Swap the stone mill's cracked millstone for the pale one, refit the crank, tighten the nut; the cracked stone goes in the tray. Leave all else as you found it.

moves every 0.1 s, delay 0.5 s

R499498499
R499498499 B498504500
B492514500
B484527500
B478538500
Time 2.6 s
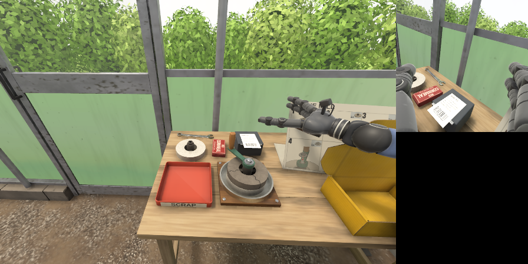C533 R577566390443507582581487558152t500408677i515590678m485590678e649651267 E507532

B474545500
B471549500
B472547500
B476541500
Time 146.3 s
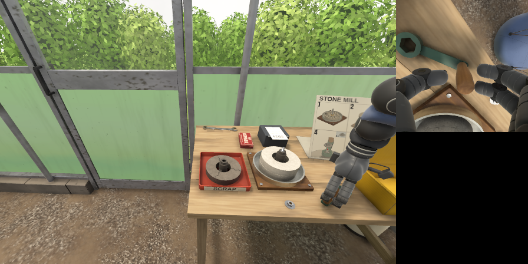C533 R612620336495600495430493429042t500467659i515531660m485531660e683514258 E507532

Ri500495500m500495500
Rt500503500i500495500m500495500
Ri500495500m500495500
Rt500502500i500495500m500495500
Rt500503500i500495500m500495500
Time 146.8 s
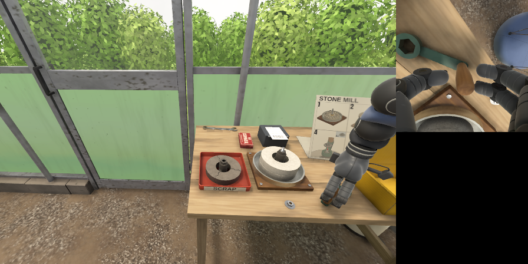C533 R612620336495600495430493429037t500470659i515529660m485529660e683514258 E507532

Rt500504499i500495500m500495500
Ri500495500m500495500
Rt500504500i500495500m500495500
Rt500504500i500495500m500495500
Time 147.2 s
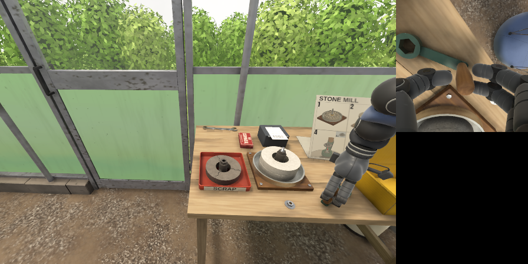C533 R612620336495600495430493429027t500474659i515523660m485523660e683514258 E507532

Rt500502499i500498499m500498499
Rt500506496i500495497m500495497
Rt500511493i500491494m500492494
hold
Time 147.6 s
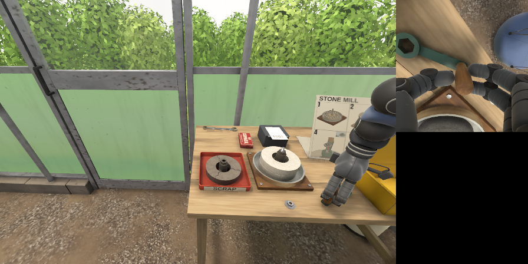C533 R612620336495600495430493429018t500477658i515518660m485518660e683514258 E507532

Rt500512494i500489495m500490495
Rm500490496
hold
hold
hold
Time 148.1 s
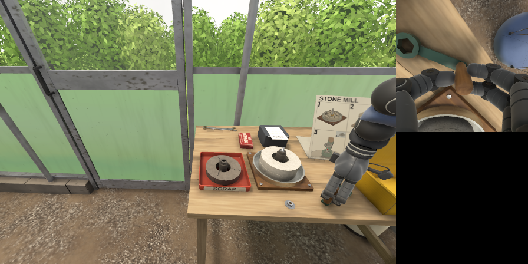C533 R612620336495600495430493429014t500479657i515516659m485516659e683514258 E507532

hold
hold
hold
hold
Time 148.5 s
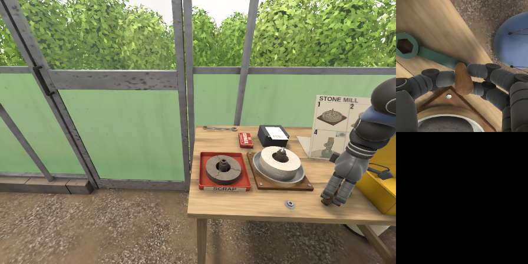C533 R612620336495600495430493429014t500479658i515516660m485515660e683514258 E507532

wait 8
R499491499
R499485499
R499483500
R499485499
R498490499
hold
hold
hold
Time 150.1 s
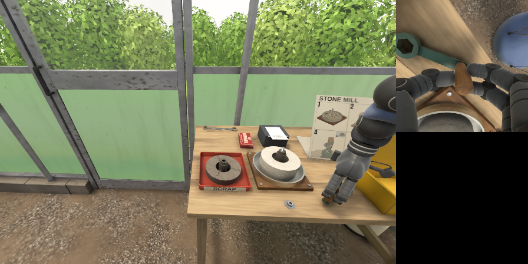C533 R612617336495600495430493429014t500479658i515516660m485515660e683514257 E507532

R499488500501500499500
R498477502501502499500e498491496
R494469508500507499500e492480502
R490465515500512499500e485468507
